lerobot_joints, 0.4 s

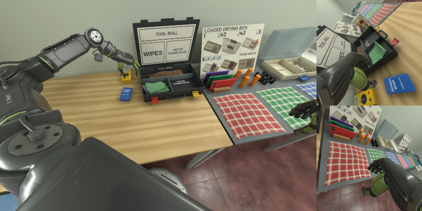R joints 87 71 -76 118 66 -74 49, 484 -301 162, 3 0 -100, 100 -1 3, 60, tips 15 9 124, 21 85 125, 4 84 125, -13 85 122, -28 86 109. L joints 67 80 -61 90 112 -66 -48, 472 414 121, 8 0 -100, -62 78 -5, 53, tips 15 -13 124, 21 -81 125, 4 -82 125, -13 -82 122, -28 -83 109. Torso joints 344. Base. Head 28 52. Camera 88 36 505, 54 29 -79, 47 -88 0
{"right_j1.pos": 87.1, "right_j2.pos": 70.9, "right_j3.pos": -76.2, "right_j4.pos": 117.7, "right_j5.pos": 65.5, "right_j6.pos": -74.0, "right_j7.pos": 49.2, "right_grip.pos": 63, "right_thumb_x.pos": 14.8, "right_thumb_y.pos": 9.3, "right_thumb_z.pos": 124.2, "right_index_x.pos": 21.3, "right_index_y.pos": 84.5, "right_index_z.pos": 125.1, "right_middle_x.pos": 3.8, "right_middle_y.pos": 84.3, "right_middle_z.pos": 125.2, "right_ring_x.pos": -12.7, "right_ring_y.pos": 84.7, "right_ring_z.pos": 121.7, "right_little_x.pos": -27.9, "right_little_y.pos": 86.5, "right_little_z.pos": 109.4, "left_j1.pos": 66.8, "left_j2.pos": 79.6, "left_j3.pos": -60.7, "left_j4.pos": 89.6, "left_j5.pos": 111.7, "left_j6.pos": -65.7, "left_j7.pos": -48.5, "left_grip.pos": 56, "left_thumb_x.pos": 14.5, "left_thumb_y.pos": -12.9, "left_thumb_z.pos": 124.3, "left_index_x.pos": 21.2, "left_index_y.pos": -81.0, "left_index_z.pos": 125.1, "left_middle_x.pos": 3.8, "left_middle_y.pos": -81.6, "left_middle_z.pos": 125.0, "left_ring_x.pos": -12.8, "left_ring_y.pos": -82.0, "left_ring_z.pos": 121.8, "left_little_x.pos": -27.7, "left_little_y.pos": -83.4, "left_little_z.pos": 109.5, "t1.pos": 343.6, "forward.pos": 0.0, "left.pos": 0.0, "turn_left.pos": 0.0, "pan.pos": 27.9, "tilt.pos": 52.1}

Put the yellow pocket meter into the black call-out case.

{"right_j1.pos": 87.1, "right_j2.pos": 70.9, "right_j3.pos": -76.2, "right_j4.pos": 117.7, "right_j5.pos": 65.5, "right_j6.pos": -74.0, "right_j7.pos": 49.2, "right_grip.pos": 63, "right_thumb_x.pos": 14.8, "right_thumb_y.pos": 9.0, "right_thumb_z.pos": 124.2, "right_index_x.pos": 21.3, "right_index_y.pos": 84.7, "right_index_z.pos": 125.1, "right_middle_x.pos": 3.8, "right_middle_y.pos": 84.5, "right_middle_z.pos": 125.2, "right_ring_x.pos": -12.7, "right_ring_y.pos": 84.9, "right_ring_z.pos": 121.7, "right_little_x.pos": -27.7, "right_little_y.pos": 85.7, "right_little_z.pos": 109.4, "left_j1.pos": 66.6, "left_j2.pos": 78.2, "left_j3.pos": -60.5, "left_j4.pos": 85.5, "left_j5.pos": 111.1, "left_j6.pos": -66.0, "left_j7.pos": -52.0, "left_grip.pos": 62, "left_thumb_x.pos": 14.5, "left_thumb_y.pos": -9.9, "left_thumb_z.pos": 124.3, "left_index_x.pos": 21.2, "left_index_y.pos": -84.1, "left_index_z.pos": 125.1, "left_middle_x.pos": 3.8, "left_middle_y.pos": -84.6, "left_middle_z.pos": 125.0, "left_ring_x.pos": -12.8, "left_ring_y.pos": -85.0, "left_ring_z.pos": 121.8, "left_little_x.pos": -27.8, "left_little_y.pos": -86.5, "left_little_z.pos": 109.5, "t1.pos": 343.6, "forward.pos": 0.1, "left.pos": 0.1, "turn_left.pos": 0.0, "pan.pos": 27.9, "tilt.pos": 52.1}
